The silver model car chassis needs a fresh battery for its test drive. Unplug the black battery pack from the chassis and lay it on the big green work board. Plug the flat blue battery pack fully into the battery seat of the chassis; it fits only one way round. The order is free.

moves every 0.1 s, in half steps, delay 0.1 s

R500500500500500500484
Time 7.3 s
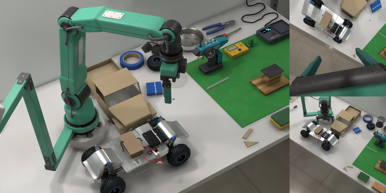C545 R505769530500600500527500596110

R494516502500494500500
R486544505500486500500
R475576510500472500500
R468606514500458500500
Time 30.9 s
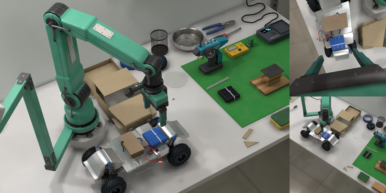C545 R490807537500600500449500586094

done
